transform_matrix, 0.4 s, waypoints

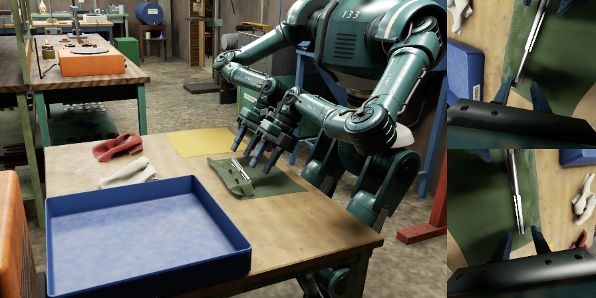R 363 -74 57, 50 -1 -86, 86 1 50, 39. L 367 58 59, 51 -1 -86, -86 1 -51, 39. Base. Camera 873 958 518, -37 -85 -37, -92 40 2
right matrix: -0.007 0.865 0.502 0.363 1.000 0.011 -0.006 -0.074 -0.010 0.502 -0.865 0.057; gripper: 0.039
left matrix: -0.010 -0.858 0.513 0.367 -1.000 0.007 -0.007 0.058 0.002 -0.513 -0.858 0.059; gripper: 0.039
base: 0.000 0.000 0.000

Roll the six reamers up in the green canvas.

right matrix: -0.007 0.998 0.059 0.378 1.000 0.008 -0.003 -0.106 -0.003 0.059 -0.998 0.081
left matrix: -0.010 -0.997 0.075 0.383 -1.000 0.010 0.001 0.089 -0.002 -0.075 -0.997 0.083
